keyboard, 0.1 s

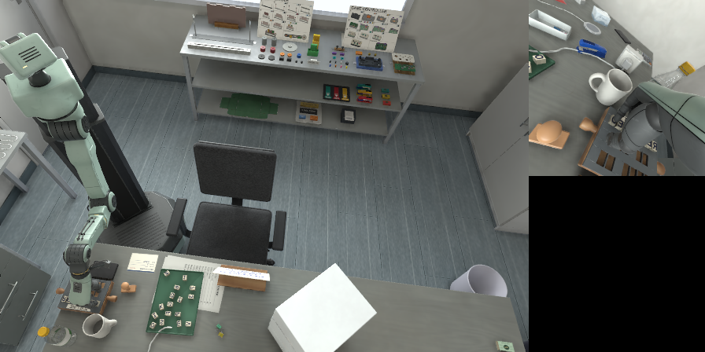R -632 1428 307, 2 99 10, -16 10 -98, 14, tips 19 32 149, 20 80 150, 8 52 89, -13 48 79. Base. Camera 1500, 4 84 55, 100 -5 0

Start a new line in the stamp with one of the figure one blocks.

> d2 r9 x1
